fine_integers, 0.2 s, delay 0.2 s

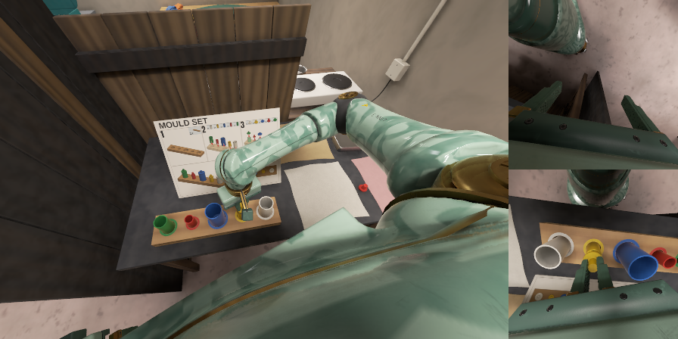R 324 -97 118, 0 1 -100, -3 100 1, 14. L 171 327 65, 0 0 -100, 1 100 0, 110. Base. Head -28 55. Camera 115 -34 626, 50 -26 -82, -46 -89 0
32360,-9720,11779,506,-31364,-223,1432,17118,32690,6494,-132,-31411,53,11000,0,0,0,-4832,9644

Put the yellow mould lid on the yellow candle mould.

32541,-9743,11389,490,-31364,-191,27,17127,32724,6470,-131,-31409,63,11000,4,18,1,-4832,9644
